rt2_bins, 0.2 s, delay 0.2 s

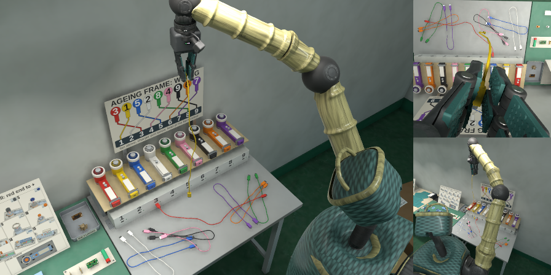R 705 27 819, 1 0 -100, 46 89 1, 12. Camera -10 711 1464, 49 -54 -68, -73 -69 2

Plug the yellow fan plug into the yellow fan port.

0 121 105 112 128 128 128 254
